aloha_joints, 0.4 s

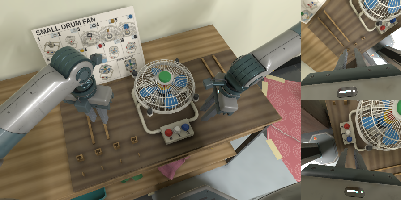R joints 104 32 -99 134 -91 68 33, 438 -42 132, 9 24 -97, 94 -34 0, 29. L joints 111 59 -94 119 106 -97 30, 502 318 221, 0 0 -100, -50 -86 0, 29. Torso joints 631. Base. Camera 150 250 849, 49 -15 -86, -33 -94 -2
[1.933, 1.033, -1.642, 2.070, 1.845, -1.686, 0.520, 0.22, 1.821, 0.552, -1.734, 2.339, -1.585, 1.187, 0.577, 0.22, 0.631, 0.000, 0.000, 0.000]

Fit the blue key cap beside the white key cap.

[1.933, 1.033, -1.643, 2.069, 1.844, -1.686, 0.519, 0.22, 1.977, 0.684, -1.702, 2.249, -1.271, 1.424, 0.311, 0.22, 0.631, 0.000, 0.000, 0.000]
